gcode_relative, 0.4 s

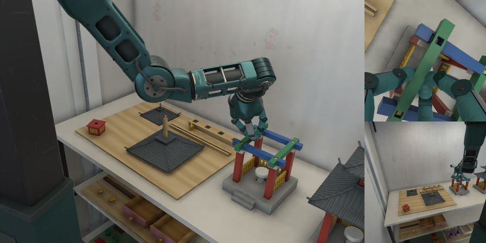R 437 -355 183, 28 -26 -92, -29 -94 17, 9, tips 0 -25 152, 6 3 154, -5 3 153. Base. Camera -465 -523 732, 79 36 -50, 42 -91 2

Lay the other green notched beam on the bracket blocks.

G91 G1 X1.4 Y0.8 Z-0.5 A-2.3 B1.7 C0.0 S8.1
